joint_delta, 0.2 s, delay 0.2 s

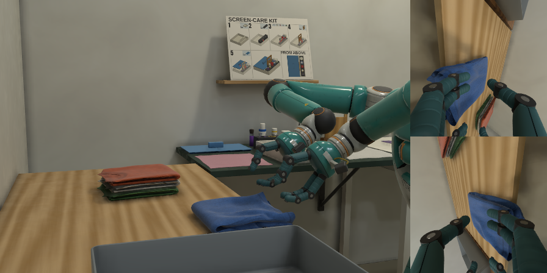R joints 116 59 -86 128 32 -82 -75, 582 -74 94, 83 9 -56, -56 4 -83, 30, tips 0 -24 145, 12 23 147, -12 23 146. L joints 131 57 -103 127 -145 76 116, 584 68 94, 83 -7 -55, 55 4 83, 30, tips 0 24 146, 12 -23 147, -12 -23 147. Torso joints 352. Base. Camera 1061 978 357, -30 -94 -14, -95 30 0

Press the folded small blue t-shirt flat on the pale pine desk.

R498490487431497556477499t500500500i500500500m500500500 L481492501431496450468501t500500500i500500500m500500500 T503 B500500500
